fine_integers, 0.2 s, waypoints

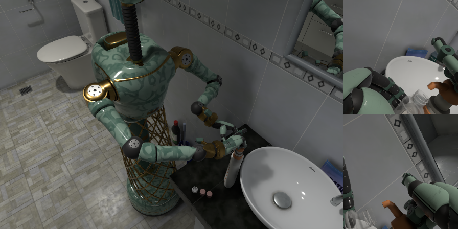R 473 179 242, 29 62 -73, 21 70 68, 0, tips 46 84 65, 19 40 48, 5 38 45. L 423 177 205, 86 -35 -38, -31 -94 16, 24, tips 12 -21 105, 18 -57 105, 3 -58 106. Camera 723 -313 993, -55 37 -75, 59 80 -3
47328,17867,24218,4457,27112,10476,0,4564,8392,6540,1943,3968,4751,457,3828,4535,42347,17703,20455,23663,-2495,15339,2395,1246,-2072,10453,1775,-5679,10532,343,-5776,10555

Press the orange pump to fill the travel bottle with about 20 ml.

47363,17938,24363,4479,27056,10575,0,4588,8398,6535,1972,4236,4686,457,4129,4430,42323,17690,20472,23660,-2504,15349,921,1333,-3506,10101,1738,-4755,10302,369,-5220,10343
